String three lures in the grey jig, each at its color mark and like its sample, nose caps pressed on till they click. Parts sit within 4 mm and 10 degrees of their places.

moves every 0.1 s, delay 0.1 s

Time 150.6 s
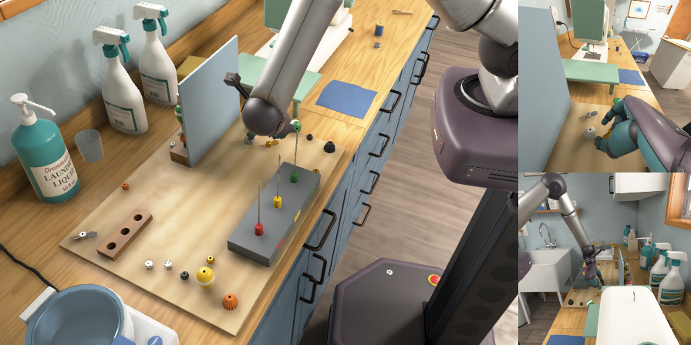C544 R499666457463586534567500574012t515527625i515566626m506543574r490541566l479539559e536545436

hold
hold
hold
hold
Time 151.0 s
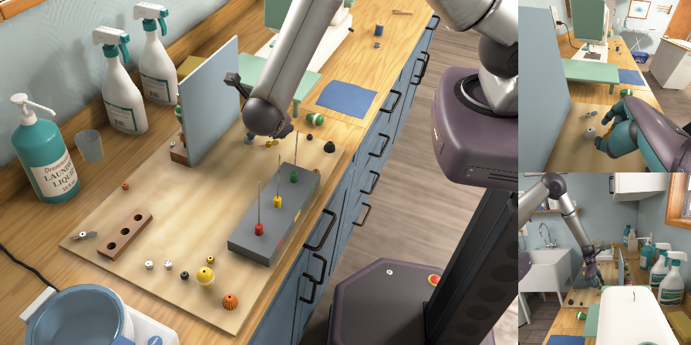C544 R499666457463586534567500574012t515527625i515566626m506543574r490541566l479539559e536545436

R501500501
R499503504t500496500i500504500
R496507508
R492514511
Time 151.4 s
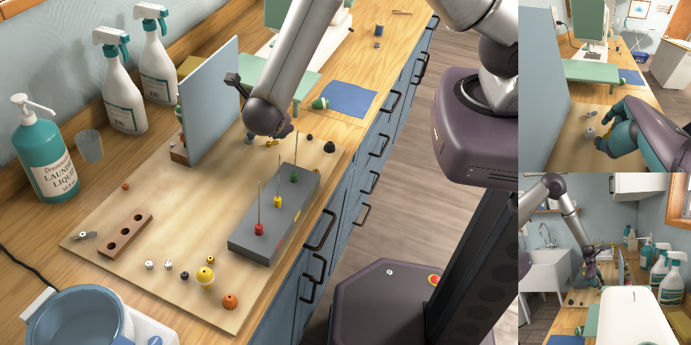C544 R498666458463586534567500574015t514525625i515568626m506544574r490541566l479539559e536546436

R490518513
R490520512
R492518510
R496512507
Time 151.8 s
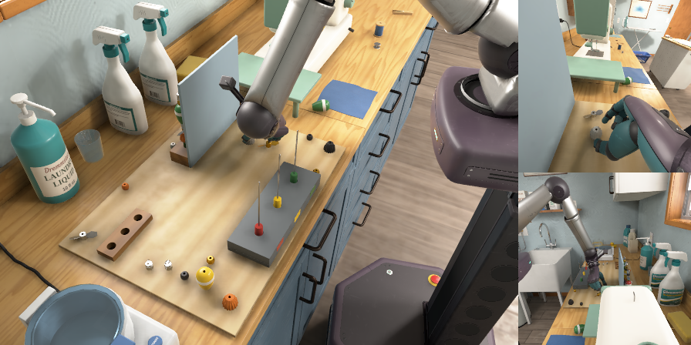C544 R495672461463587534567500574018t514523625i515570626m506544574r490541566l479539559e533551438

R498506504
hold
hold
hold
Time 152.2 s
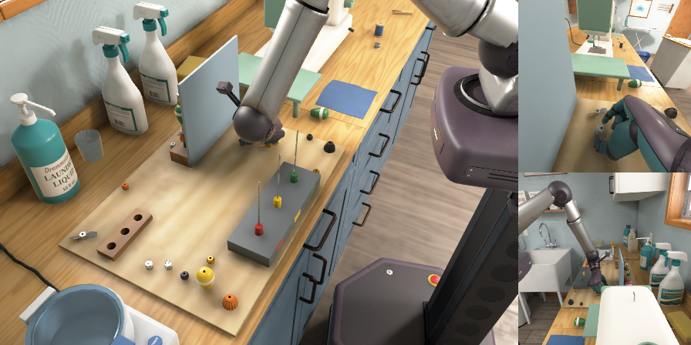C544 R494674462463586534567500574018t514523625i515570626m506544574r490541566l479539559e532553438

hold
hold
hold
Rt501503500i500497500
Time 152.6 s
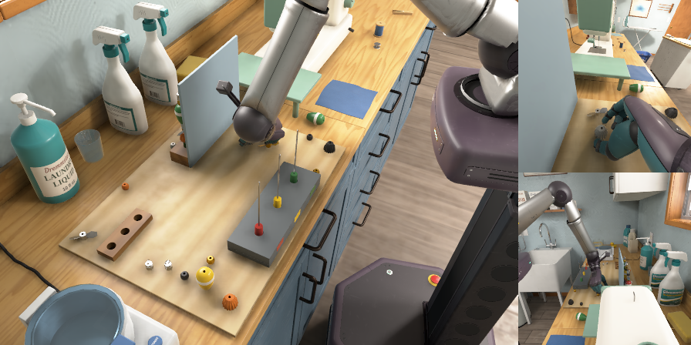C544 R494674462463586534567500574018t514523625i515570626m506544574r490541566l479539559e532553438

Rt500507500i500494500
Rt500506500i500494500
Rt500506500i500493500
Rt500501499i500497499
